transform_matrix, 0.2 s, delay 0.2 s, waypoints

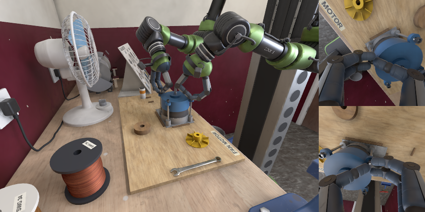R 544 36 109, -1 4 -100, 22 -97 -4, 0, tips 0 -12 128, 12 7 131, -12 3 130. L 466 137 108, 8 -5 -100, 81 -58 9, 0, tips 0 11 127, 12 -2 129, -12 -8 130. Base. Camera 721 562 322, -27 -86 -44, -95 32 -3
right matrix: 0.975 0.221 -0.008 0.544 0.221 -0.974 0.044 0.036 0.002 -0.045 -0.999 0.109; gripper: 0.000; thumb: 0.000 -0.012 0.128; index: 0.012 0.007 0.131; middle: -0.012 0.003 0.130
left matrix: 0.585 0.807 0.076 0.466 0.811 -0.583 -0.053 0.137 0.002 0.093 -0.996 0.108; gripper: 0.000; thumb: 0.000 0.011 0.127; index: 0.012 -0.002 0.129; middle: -0.012 -0.008 0.130
base: 0.000 0.000 0.000

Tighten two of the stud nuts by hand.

right matrix: 0.741 -0.671 0.033 0.544 -0.672 -0.740 0.036 0.043 0.000 -0.048 -0.999 0.109; thumb: 0.000 -0.008 0.126; index: 0.012 0.004 0.128; middle: -0.012 0.000 0.128
left matrix: 1.000 -0.019 -0.003 0.471 -0.019 -0.995 -0.099 0.132 -0.001 0.099 -0.995 0.108; thumb: 0.000 0.009 0.127; middle: -0.012 -0.005 0.129
